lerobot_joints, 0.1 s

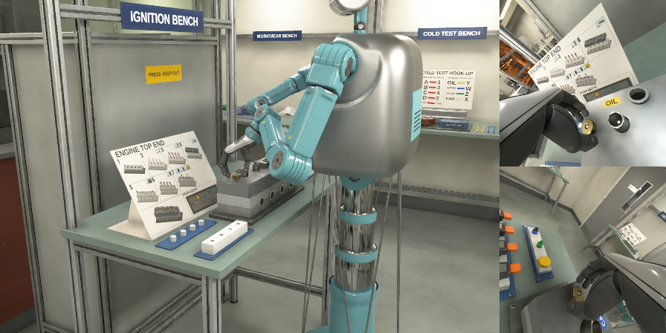R joints 79 24 -105 84 98 -101 -150, 373 -189 157, 0 0 -100, -85 -53 0, 37, tips 15 21 124, 24 73 125, 6 72 125. L joints 12 24 -40 126 -10 -104 67, 375 183 158, 0 0 -100, -89 -46 0, 36, tips 15 -21 125, 24 -72 125, 6 -72 125. Torso joints 450. Base. Camera -383 1492 572, 46 -85 -25, -88 -47 0
{"right_j1.pos": 79.3, "right_j2.pos": 24.0, "right_j3.pos": -105.4, "right_j4.pos": 83.6, "right_j5.pos": 98.2, "right_j6.pos": -100.6, "right_j7.pos": -150.5, "right_grip.pos": 38, "right_thumb_x.pos": 15.5, "right_thumb_y.pos": 20.7, "right_thumb_z.pos": 124.3, "right_index_x.pos": 24.4, "right_index_y.pos": 72.6, "right_index_z.pos": 125.4, "right_middle_x.pos": 5.9, "right_middle_y.pos": 72.3, "right_middle_z.pos": 125.1, "left_j1.pos": 12.4, "left_j2.pos": 24.5, "left_j3.pos": -40.2, "left_j4.pos": 126.5, "left_j5.pos": -9.8, "left_j6.pos": -104.4, "left_j7.pos": 67.1, "left_grip.pos": 38, "left_thumb_x.pos": 15.1, "left_thumb_y.pos": -21.3, "left_thumb_z.pos": 124.6, "left_index_x.pos": 23.8, "left_index_y.pos": -72.4, "left_index_z.pos": 125.0, "left_middle_x.pos": 6.5, "left_middle_y.pos": -72.4, "left_middle_z.pos": 125.2, "t1.pos": 450.4, "forward.pos": 0.0, "left.pos": 0.0, "turn_left.pos": 0.0}

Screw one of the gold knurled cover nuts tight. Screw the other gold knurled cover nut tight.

{"right_j1.pos": 79.3, "right_j2.pos": 24.0, "right_j3.pos": -105.4, "right_j4.pos": 83.5, "right_j5.pos": 98.2, "right_j6.pos": -100.6, "right_j7.pos": -150.5, "right_grip.pos": 32, "right_thumb_x.pos": 15.5, "right_thumb_y.pos": 24.7, "right_thumb_z.pos": 124.3, "right_index_x.pos": 23.4, "right_index_y.pos": 68.6, "right_index_z.pos": 125.4, "right_middle_x.pos": 6.9, "right_middle_y.pos": 68.8, "right_middle_z.pos": 125.1, "left_j1.pos": 12.4, "left_j2.pos": 24.5, "left_j3.pos": -40.3, "left_j4.pos": 126.5, "left_j5.pos": -9.8, "left_j6.pos": -104.4, "left_j7.pos": 67.1, "left_grip.pos": 32, "left_thumb_x.pos": 15.1, "left_thumb_y.pos": -25.8, "left_thumb_z.pos": 124.6, "left_index_x.pos": 23.8, "left_index_y.pos": -69.4, "left_index_z.pos": 125.0, "left_middle_x.pos": 6.5, "left_middle_y.pos": -68.4, "left_middle_z.pos": 125.2, "t1.pos": 450.4, "forward.pos": -0.1, "left.pos": 0.0, "turn_left.pos": 0.0}
